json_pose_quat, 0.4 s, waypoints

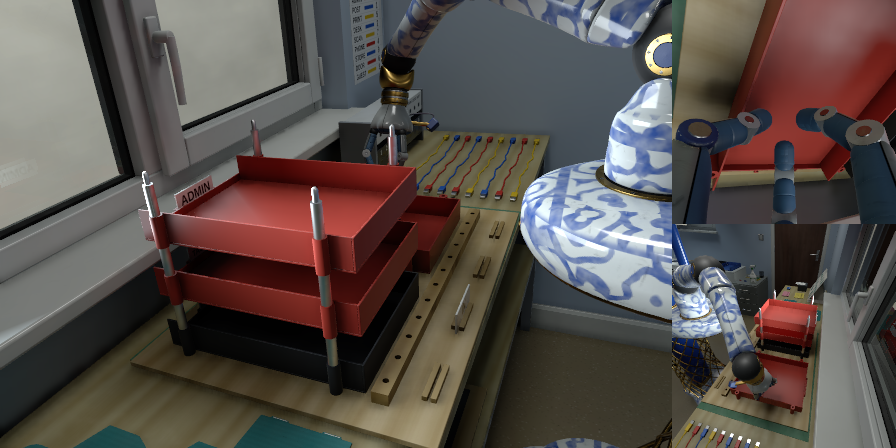R 549 -257 111, 2 36 -93, 9 93 36, 24, tips 0 -20 146, 18 10 146, -18 10 146. Base. Camera 152 784 519, 41 -81 -42, -90 -42 -8
{"arm": {"position": [0.549, -0.257, 0.111], "rotation": [0.001, -0.046, -0.982, -0.183], "gripper": 0.024, "thumb": [0.000, -0.020, 0.146], "index": [0.018, 0.010, 0.146], "middle": [-0.018, 0.010, 0.146]}, "base": [0.000, 0.000, 0.000]}

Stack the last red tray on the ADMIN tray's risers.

{"arm": {"position": [0.556, -0.275, 0.084], "rotation": [0.002, 0.000, -0.982, -0.187], "gripper": 0.025, "middle": [-0.017, 0.010, 0.146]}}
